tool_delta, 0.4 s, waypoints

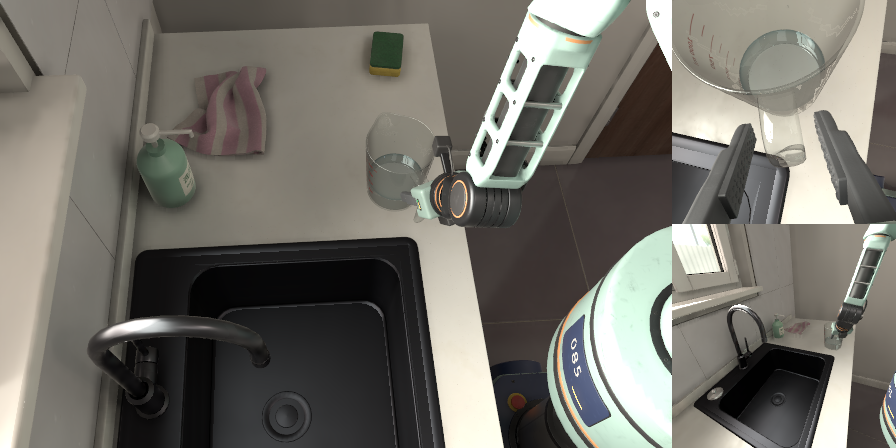R 148 903 548, -25 80 55, 91 0 41, 44. Camera 1809, 1 88 47, 100 -1 0

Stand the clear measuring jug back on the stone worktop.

R515499409500501500510
